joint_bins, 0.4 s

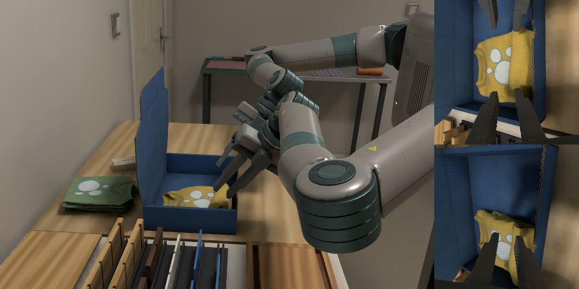R joints 76 27 -90 130 -140 88 17, 557 -16 95, 55 20 -81, -83 14 -53, 26. L joints 71 41 -85 136 40 -84 8, 556 108 95, 55 -20 -81, -83 -13 -54, 26. Torso joints 700. Base. Camera 540 980 557, 4 -93 -37, -100 -5 3

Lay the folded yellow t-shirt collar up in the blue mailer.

132 129 132 135 134 134 131 52 132 130 132 135 135 122 131 52 128 128 128 128
